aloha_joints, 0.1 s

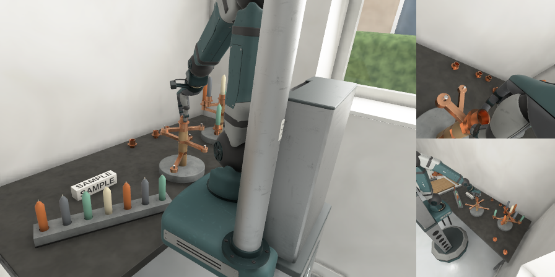R joints 35 -8 137 14 0, 398 -220 993, 0 0 -100, 82 -58 0, 15, tips 15 27 124, 15 70 126, 6 44 70. Torso joints 570. Base. Camera -203 561 1342, 49 -78 -40, -83 -55 7
[0.615, -0.138, 2.387, 0.249, 0.001, 0.15, 0.015, 0.027, 0.124, 0.015, 0.070, 0.126, 0.006, 0.044, 0.070, 0.570, 0.000, 0.000, 0.000]

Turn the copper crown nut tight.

[0.617, -0.138, 2.388, 0.250, 0.001, 0.17, 0.005, 0.027, 0.124, 0.025, 0.070, 0.126, 0.006, 0.044, 0.069, 0.570, 0.000, 0.000, 0.000]
